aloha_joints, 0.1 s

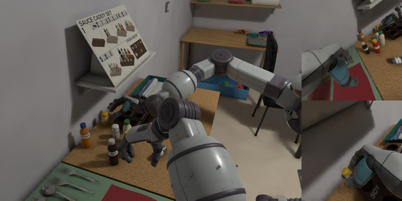R joints 138 28 -114 89 -155 58 -9, 1030 -55 74, 73 51 -47, 57 -82 0, 58, tips 21 19 153, 30 97 154, 6 97 154. L joints 132 67 -68 118 76 -89 49, 698 314 212, 0 0 -100, -100 -1 0, 61, tips 21 -17 153, 30 -99 155, 6 -99 155. Torso joints 259. Base. Camera 487 792 768, 30 -79 -53, -94 -35 0
[2.305, 1.177, -1.186, 2.059, 1.324, -1.551, 0.852, 0.52, 0.021, -0.017, 0.153, 0.030, -0.099, 0.155, 0.006, -0.099, 0.155, 2.406, 0.496, -1.993, 1.550, -2.706, 1.015, -0.155, 0.49, 0.021, 0.019, 0.153, 0.030, 0.097, 0.154, 0.006, 0.097, 0.154, 0.259, 0.000, 0.000, 0.000]

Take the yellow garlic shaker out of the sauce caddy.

[2.305, 1.177, -1.186, 2.059, 1.324, -1.551, 0.852, 0.52, 0.021, -0.017, 0.153, 0.030, -0.099, 0.155, 0.006, -0.099, 0.155, 2.386, 0.474, -1.986, 1.509, -2.718, 0.990, -0.151, 0.48, 0.021, 0.019, 0.153, 0.030, 0.097, 0.154, 0.006, 0.096, 0.154, 0.259, 0.000, 0.000, 0.000]
